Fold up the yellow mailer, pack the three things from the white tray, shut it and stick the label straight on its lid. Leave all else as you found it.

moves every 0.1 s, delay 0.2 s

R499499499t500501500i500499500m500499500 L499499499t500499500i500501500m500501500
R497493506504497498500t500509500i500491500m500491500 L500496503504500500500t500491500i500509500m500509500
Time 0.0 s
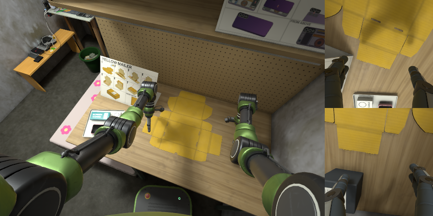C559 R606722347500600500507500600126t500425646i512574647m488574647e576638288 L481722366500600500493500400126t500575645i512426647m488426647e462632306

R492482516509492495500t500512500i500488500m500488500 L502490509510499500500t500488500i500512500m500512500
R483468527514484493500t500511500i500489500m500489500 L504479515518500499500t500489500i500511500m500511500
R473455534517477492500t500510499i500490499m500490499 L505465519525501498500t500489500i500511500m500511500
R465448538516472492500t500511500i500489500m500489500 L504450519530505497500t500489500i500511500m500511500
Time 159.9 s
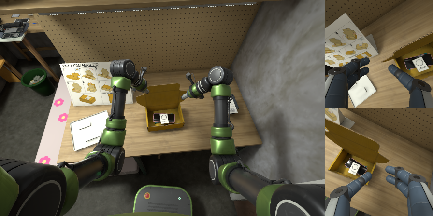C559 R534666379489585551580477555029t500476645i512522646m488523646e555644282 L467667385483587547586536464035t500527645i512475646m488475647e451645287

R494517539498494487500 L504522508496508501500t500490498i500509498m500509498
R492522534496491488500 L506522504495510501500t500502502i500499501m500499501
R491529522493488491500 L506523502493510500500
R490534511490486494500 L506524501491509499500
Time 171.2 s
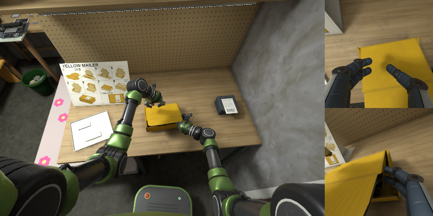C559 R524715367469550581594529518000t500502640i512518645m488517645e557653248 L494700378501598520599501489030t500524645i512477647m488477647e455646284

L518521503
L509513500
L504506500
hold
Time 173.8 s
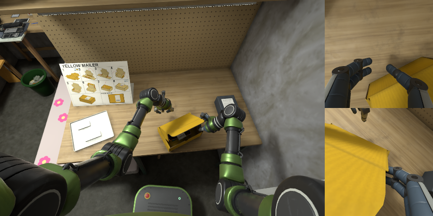C559 R554706351473584547548469582003t500496642i512520647m488512644e559652254 L503716376502598521600500490030t500524645i512477647m488477647e458645285

R474493483507470467500t500511494i500484495
R457493485506474472500t500512493i500483494
R442495488504479479500i500480493
R432499492503487487500t500513492i500476491
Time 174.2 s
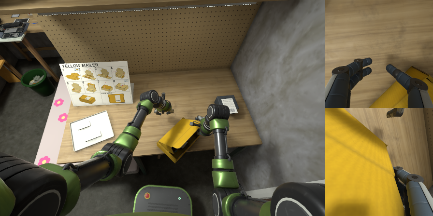C559 R547704346489587548502452587005t500496642i512525649m488512644e556653248 L503718375502598521600500490030t500524645i512477647m488477647e458645285

R427505494502493494500t500513492i500472489
R427512495t500500501i500485493
R430520494499499500500t500489505i500496499m500501501
R441525494t500483507i500503502m500502502
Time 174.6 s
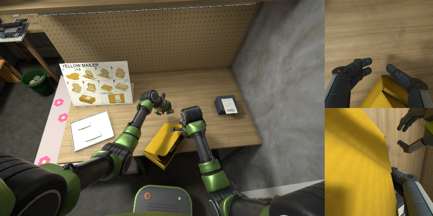C559 R526704344493587550487450586000t500505637i512509643m488512644e555653249 L503718375502598521600500490030t500524645i512477647m488477647e458645285

R455526494t500483506i500507502
R473519495499500500500t500487504i500507502m500502501
Ri500505502
Rt500497501i500503501
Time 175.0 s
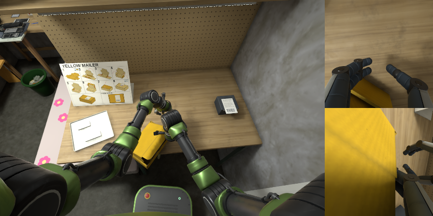C559 R507713342493587549486451586007t500489643i512513645m488514646e550652254 L503718375502598521600500490030t500524645i512477647m488477647e458645285

hold
hold
hold
R504499500i500499500 L498485500
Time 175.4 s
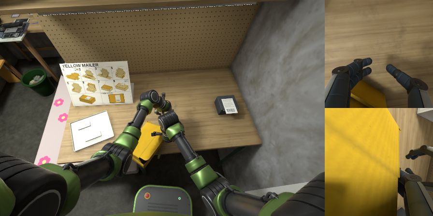C559 R505714342493587548486451586014t500485645i512517647m488515646e549652255 L503718375502598521600500490030t500524645i512477647m488477647e458645285

R508499501i500498500 L494470501499499500500
R513498502 L484454504498498500500
R517498502t500499500 L472447507496497500500
R521497503 L459447511495496501500
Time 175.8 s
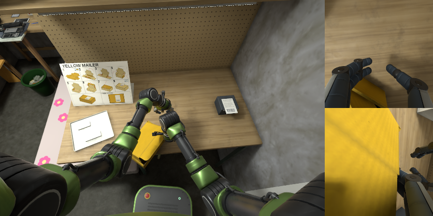C559 R507714342493587548486451586014t500485645i512516647m488515646e550652255 L502712376502598520600500491030t500524645i512477647m488477647e458646284

R524497503t500499501 L451452513494495501500
R525497504t500499501m500501500 L444458515493494501500
R526497504 L441465516492494500500
R526497503 L445472514493494500500
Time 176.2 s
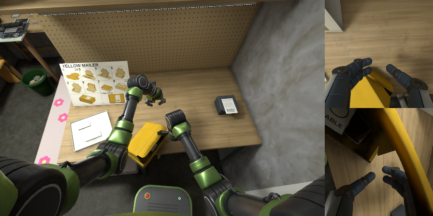C559 R514713344492587548486452586015t500484645i512516647m488515646e551652253 L488694380501599515600500496030t500524645i512477647m488477647e454645286

R523497502 L453479512494495501500
R515498501 L465485509495496501500
L474490506
L485494503498499500500
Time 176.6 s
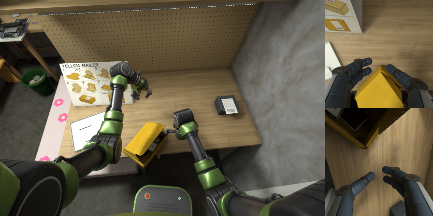C559 R523712345492587548486451586016t500483646i512516647m488516646e553652251 L468685385500600506600500503030t500524645i512477647m488477647e448641295

hold
hold
hold
hold
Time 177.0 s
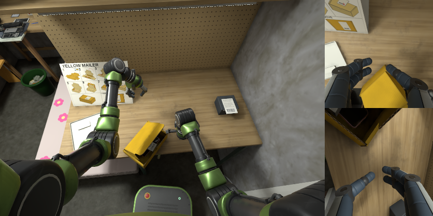C559 R524712345493587548486451586016t500483646i512516647m488516646e553652251 L464684386500600505600499504030t500524645i512477647m488477647e447640297

hold
hold
L501499499
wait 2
R500501494496504505500t500492500i500508500m500508500 L501499499
R500503487492508509500t500484500i500517500m500516500
R501506480488512514500t500476500i500524500m500523500
R500508476487515517500t500477500i500524500m500523500
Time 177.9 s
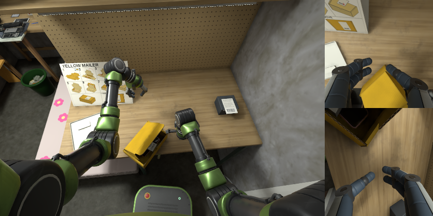C559 R524712344491588546490453588023t500479646i512519647m488519646e554652251 L465684386500600505600500504030t500524645i512477647m488477647e447640297

R499509474487517519500
R498509473488518520500
R497509472490519520500
R496509470492519521500
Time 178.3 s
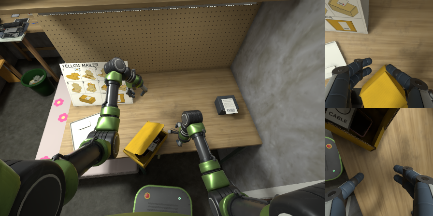C559 R523715336481592535514467594071t500455646i512544647m488543647e556653248 L465684386500600505600500504030t500524645i512477647m488477647e447640297

R494510469494519521500
R493511467495520522500
R489512465497520521500
R485513463498520520500
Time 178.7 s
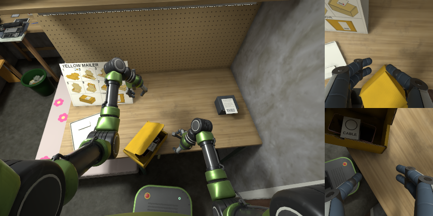C559 R521718327468589532538482590074t500454646i512545647m488545647e557653240 L465684386500600505600500504030t500524645i512477647m488477647e447640297

R479512462500516516500
R474512462501512511500
R469511466501506506500
R465511470
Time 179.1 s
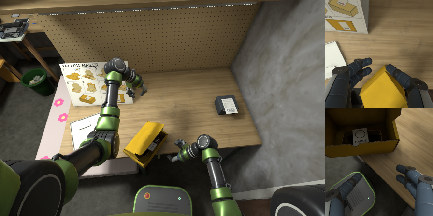C559 R515723314455580539562497578074t500454646i512545647m488545647e559651222 L465684386500600505600500504030t500524645i512477647m488477647e447640297

R460511479
R458511486500500501500
R462509497
R469507504
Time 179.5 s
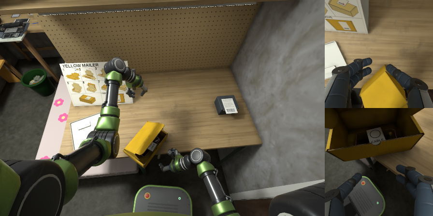C559 R503727305454579541566499575074t500454646i512545647m488545647e565650220 L465684386500600505600500504030t500524645i512477647m488477647e447640297

R480504505
hold
hold
hold
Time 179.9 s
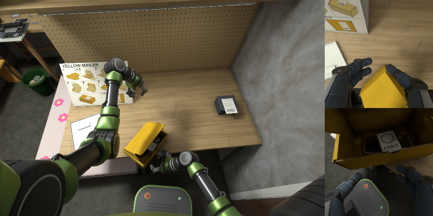C559 R493730305454579541566499575074t500454646i512545647m488545647e565651224 L465684386500600505600500504030t500524645i512477647m488477647e447640297

hold
hold
R494500504
R489500508
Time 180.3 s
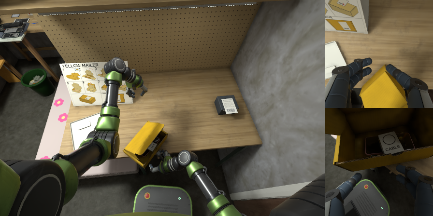C559 R492730305453578541566499576074t500454646i512545647m488545647e565651225 L465684386500600505600500504030t500524645i512477647m488477647e447640297

R485500510500502500500
R485500510500505500500
R484499512500508500500
R482499515500510500500
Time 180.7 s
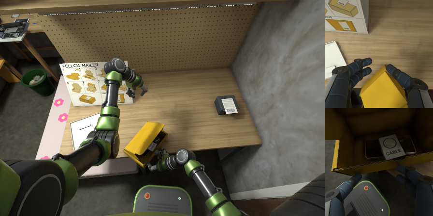C559 R489730308454578541566500575075t500453646i512545647m488545647e564652229 L465684386500600505600500504030t500524645i512477647m488477647e447640297

R480499518500512500500
R479499521500513500500t500500499
R478499523500514500500
R479499524500515500500
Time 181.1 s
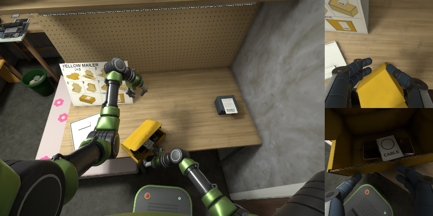C559 R483730314460579547575499566075t500453646i512545647m488545647e562652234 L465684386500600505600500504030t500524645i512477647m488477647e447640297

R480499525501515500500
R482499526501515500500
R483499527501515500500t500500501
R484499527500515500500
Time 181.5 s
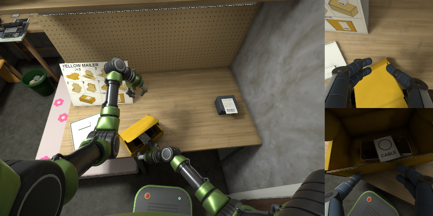C559 R476730321468579552585499553075t500453645i512545647m488545647e559653239 L465684386500600505600500504030t500524645i512477647m488477647e447640297

R485499528500515501500
R487499528500514500500
R489499527500513500500t500501500
R491499525500512500500
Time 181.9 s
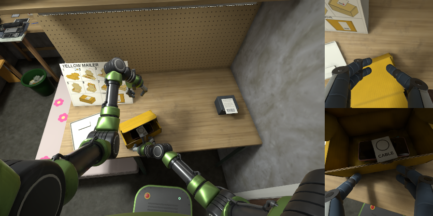C559 R471730331478579558593499537075t500453646i512545647m488545647e553653246 L465684386500600505600500504030t500524645i512477647m488477647e447640297

R493499520501510500500
R495499515501508500500
R498498509
hold
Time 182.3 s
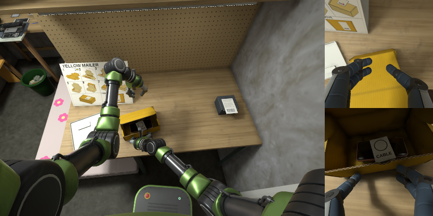C559 R467730341487579561598499522075t500453646i512545647m488545647e546652253 L465684386500600505600500504030t500524645i512477647m488477647e447640297

hold
hold
hold
R500500499
R503498492499498499500t500508500i500492500m500492500
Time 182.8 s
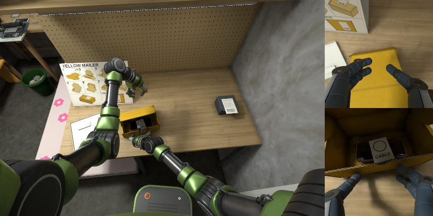C559 R467730343489578561598499519075t500453646i512545647m488545647e545651254 L465684386500600505600500504030t500524645i512477647m488477647e447640297

R507494479497493498500t500511500i500488500m500488500
R511489468495484494500t500511500i500488500m500488500 L499503498
R513484465493474490500t500512500i500488500m500488500 L496508497
R512482468492466485500t500512500i500488500m500488500 L493517494499500500500
R510481473493460482500t500513500i500487500m500488500 L490524493
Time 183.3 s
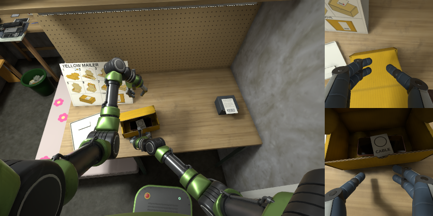C559 R469728337486580558596497527056t500463646i512536647m488535647e549652250 L465684386500600505600499504030t500524645i512477647m488477647e447640297

R509482478494458479500t500513500i500487500m500488500 L489530490498500500500
R508482482497457478500t500506498i500495499m500496499 L490531488
R507482485500457477500t500517494i500487496m500487496 L493531484
R506482486503457476500t500503499i500498499m500498499 L497530481499500500500
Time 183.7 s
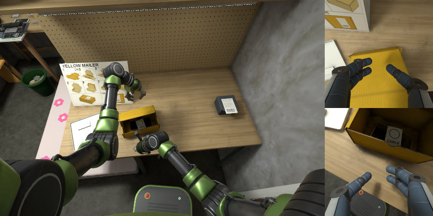C559 R472722327481588542569481570024t500479646i512520647m488521647e549652251 L461693383500600503600499504030t500524645i512477647m488477647e445641294

R506482487507458476500t500510497i500492498m500493498 L500527480
R506482487510458477500t500495503i500502502m500501502 L502522481
R505484489512462480500t500501500i500498500m500499500 L502514486
R504486491513467483500t500494503i500503502m500502502 L502507491
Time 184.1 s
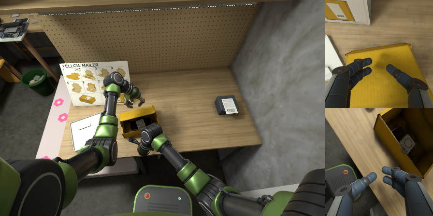C559 R475717322485591538525466591010t500487643i512514645m488515645e546652253 L460702378501600501600499504030t500524645i512477647m488477647e445644290

R503489494510476488500i500502501
R502493496506487493500
Lt500500501
L501500499
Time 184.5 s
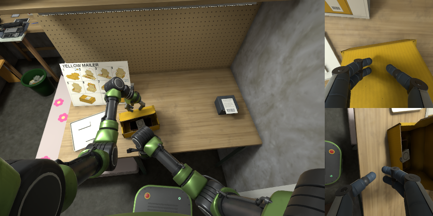C559 R476711320486588546478452585015t500484645i512515647m488516646e545652252 L460706375501600502600499504030t500524645i512477647m488477647e446645287

R501500499
hold
hold
hold
hold
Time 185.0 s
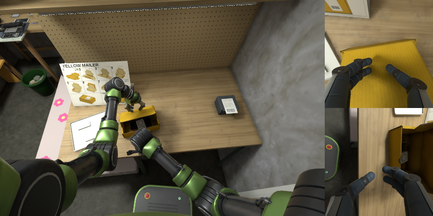C559 R476711319487587547475452584016t500483646i512516647m488516647e545652252 L460706375501600501600499504030t500524646i512477647m488477647e446645287

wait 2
R501499499 L502502494505500501500t500501500
L503505490511500501500
L504508486515500501500
L504508486515500501500
L504509487511500500500
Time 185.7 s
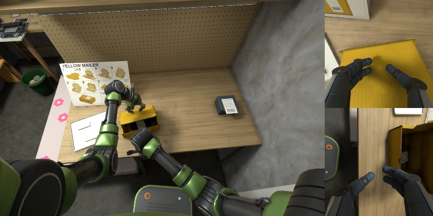C559 R476711319487588546475452584016t500483646i512516647m488516647e545652252 L461708373500599511600500504030t500524646i512477647m488477647e446648279

R501500499 L503510489506500500500
L503512491
R501500501 L503513492
R499499505 L502514493
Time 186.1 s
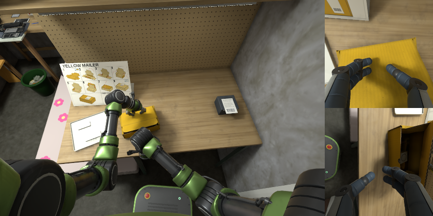C559 R476711320487587547475452584016t500483646i512516647m488516647e545652252 L462711370499598521600500504030t500524646i512477647m488477646e446650272

R497499511501500501500 L502514493
R495500518502500501500 L502514493
R494501524 L502514494
R493503527502500500500
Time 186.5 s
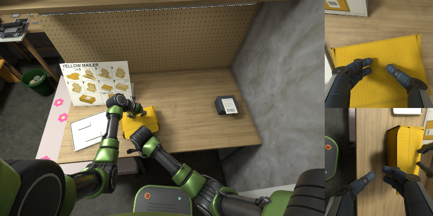C559 R476711322486587547475451584016t500483646i512516647m488516647e544651253 L462715368499598521600500504030t500524646i512477647m488477646e446651270

R492504527502499501500 L501506497
R494506523
R495507518
R498505510501500500500 Lm500500501
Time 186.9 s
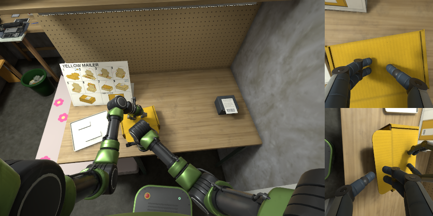C559 R473712331485586549475449583016t500483646i512516647m488516647e540650258 L462718367499598521600500504030t500524646i512477647m488477646e447651270

hold
hold
hold
R501510497499500500500
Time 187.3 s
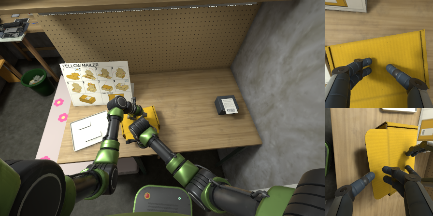C559 R472714335485586549475448582016t500483646i512516647m488516647e537649261 L462718367499598521600500504030t500524646i512477647m488477647e447651269

R502519495 L500500499
R502522495500500500500 L499493504
R502517496503500501500 L497486510501500500500
R501513498505500501500 L495484518506500500500
R501512499506499502500 L493488522511500500500
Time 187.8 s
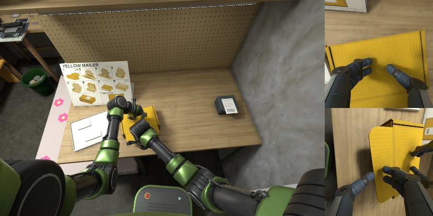C559 R472720334485586549475449582016t500483646i512516647m488516647e537649261 L462717368499598521600500504030t500524646i512477647m488477647e447651271

R501513499506499502500 L492495527510500500500
R501515500507500502500 L491501530
R500515501508500502500 L490504533
R500514503508500502500 L490508532m500500499
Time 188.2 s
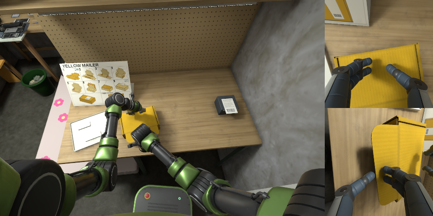C559 R472724334483582555476442578017t500483646i512517647m488517647e539650259 L459713377499595530600500504030t500524646i512477647m488477647e446650275

R499513505508500503500 L492514526
R499511506509500503500i500498500 L495521517
R498509507509500503500m500499500 L498520506
R498507508507500502500m500499500 L501515499
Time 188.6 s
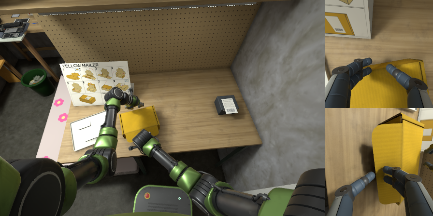C559 R472728336481575563478434572017t500483646i512517647m488517646e540650257 L456717387499595531600500504030t500524646i512477647m488477646e444646286

R498504509506500502500 L502508496
R498501510505500501500 L502504495
R497499510505500501500
R497498510505500501500i500503502m500503502 Lt500501500
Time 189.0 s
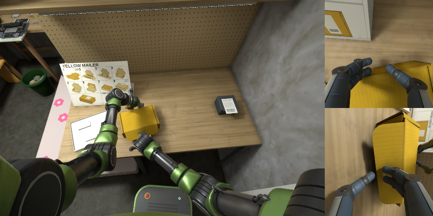C559 R471729339479568570480427565014t500483646i512514646m488514646e540650257 L456722388499595531600499504029t500524645i512477647m488477646e444645287

R498498508504500501500
R499497504503500501500i500508503m500507503
R502495494505500502500i500510504m500509504
R506493482509500503500i500511504m500510504 Lt500502501
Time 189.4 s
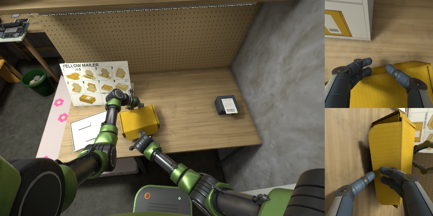C559 R471729340478565573480424562009t500483646i512509644m488510644e540650257 L456722388499595532600499504029t500523645i512477647m488477646e444645287

R510488468517500505500i500510503m500509503 L501503496
R513481459524500508500i500502500m500502500 L501502497
R511463466527500509500i500498499m500498499 L501501497500500501500t500502501
R507448480526499509500i500496499
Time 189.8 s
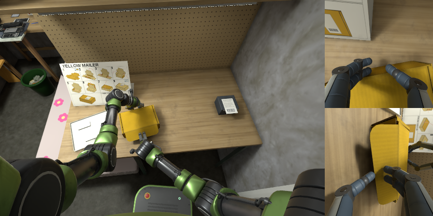C559 R473726334476554581484416551020t500483646i512520648m488520648e551653246 L456722387500595531600499504030t500524645i512477647m488477646e445645286

R501446497521500507500i500497499m500497499
R498456507516500505500
R497472509510501503500
hold
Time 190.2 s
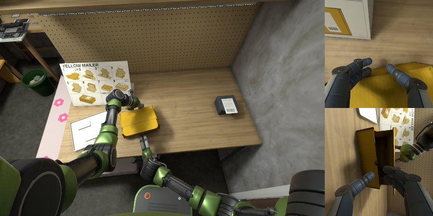C559 R474711328472529591491404528017t500483646i512517647m488517647e560653241 L456722388499595531600500504031t500525646i512477647m488477646e444645287

hold
hold
Lt500500499
hold
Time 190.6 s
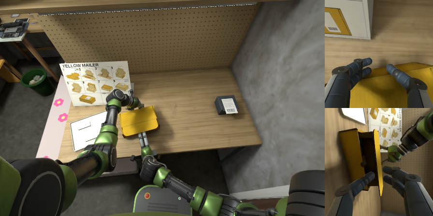C559 R474704330472521594494402520016t500483646i512517647m488516647e561653240 L456722387499595531600500504031t500525646i512477647m488477646e445645286

R500500500496500499500t500492500i500508500m500508500 L500499500
R498502501488500496500t500490500i500510500m500510500 L499499501
R495503505485500496500 L499499501500501500500
R494504511489500497500 L499499500t500499500
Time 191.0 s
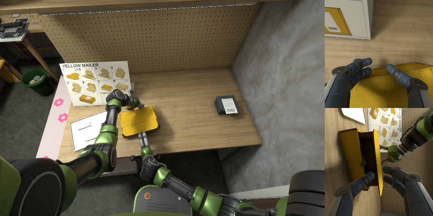C559 R474705330472522593494402521019t500481646i512518647m488517647e560653240 L456722387499595531600500504031t500525645i512477647m488477646e444645286

R494505516
R495505518
R496504514
R498502508
